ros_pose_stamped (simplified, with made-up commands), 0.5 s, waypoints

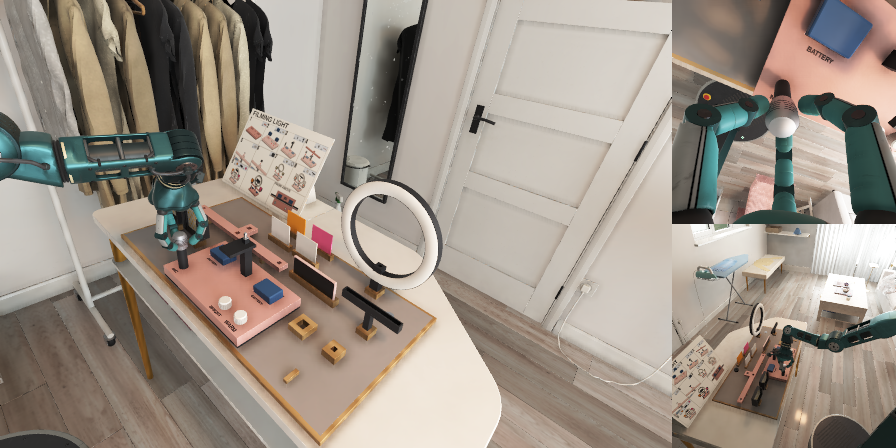R 489 267 122, 1 0 -100, 56 -83 0, 33, tips 0 -26 152, 21 12 153, -21 12 152. Base. Camera 672 -444 595, 21 84 -51, 98 -18 11
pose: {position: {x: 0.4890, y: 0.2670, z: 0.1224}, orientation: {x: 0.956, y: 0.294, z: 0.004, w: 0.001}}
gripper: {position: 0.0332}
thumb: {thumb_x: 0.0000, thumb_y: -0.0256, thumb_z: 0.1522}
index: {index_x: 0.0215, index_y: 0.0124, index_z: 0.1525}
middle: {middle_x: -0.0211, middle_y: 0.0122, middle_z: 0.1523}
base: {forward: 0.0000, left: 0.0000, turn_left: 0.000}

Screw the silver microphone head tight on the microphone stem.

pose: {position: {x: 0.4881, y: 0.2679, z: 0.1231}, orientation: {x: 0.989, y: 0.149, z: -0.001, w: 0.000}}
gripper: {position: 0.0119}
thumb: {thumb_x: 0.0000, thumb_y: -0.0104, thumb_z: 0.1466}
index: {index_x: 0.0020, index_y: 0.0010, index_z: 0.1427}
middle: {middle_x: -0.0021, middle_y: 0.0016, middle_z: 0.1426}
base: {forward: -0.0002, left: 0.0000, turn_left: 0.000}
